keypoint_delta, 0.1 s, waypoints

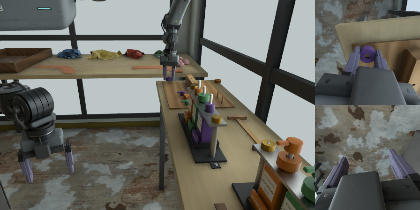R -297 413 471, 0 100 0, -93 0 -37, 94. L 66 329 1130, 0 100 0, 98 0 -21, 35. Base. Camera 1163, 0 40 92, 100 -1 0

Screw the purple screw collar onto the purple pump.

R500500500 L511459423497500519505500482 B500500500
